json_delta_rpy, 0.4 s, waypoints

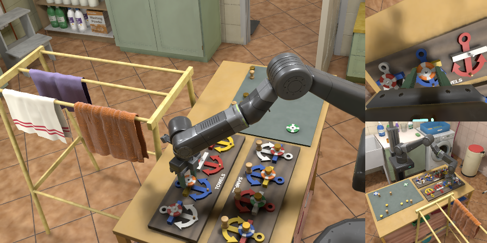R 687 308 63, 0 0 -100, -25 -97 0, 48. Base. Camera 199 1127 1109, 39 -67 -64, -90 -41 -12

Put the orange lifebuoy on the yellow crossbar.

{"arm": {"position": {"x": -0.1, "y": -0.1, "z": -8.8}, "grip": 0.39}, "base": {"forward": -0.1, "left": 0.1, "turn_left": 0.0}}
